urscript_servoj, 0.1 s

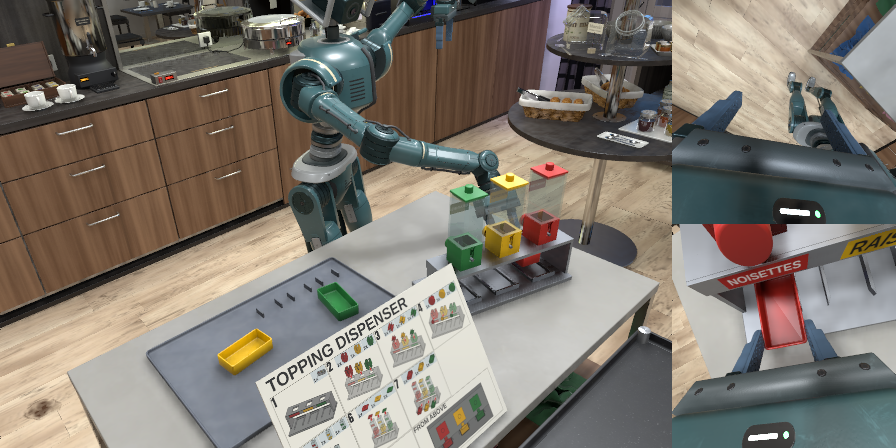R joints 76 30 -97 68 -135 71 94, 642 -283 57, 44 -40 -80, -66 -75 0, 55. L joints 155 65 -114 116 -50 111 -128, 300 291 430, 0 0 -100, 0 -100 0, 110. Torso joints 493. Base. Camera 783 -1552 831, -39 77 -50, 90 42 -6
servoj([1.3199, 0.5284, -1.6902, 1.1955, -2.3622, 1.2421, 1.6408]) # right
rq_move(127) # right
servoj([2.7133, 1.1275, -1.9982, 2.0172, -0.8746, 1.9289, -2.2254]) # left
rq_move(0) # left
set_torso([0.493])
set_base([0.000, 0.000, 0.0000])

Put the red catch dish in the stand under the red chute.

servoj([1.3170, 0.5162, -1.6883, 1.1419, -2.3571, 1.2123, 1.6062]) # right
rq_move(138) # right
set_base([0.000, 0.000, 0.0001])
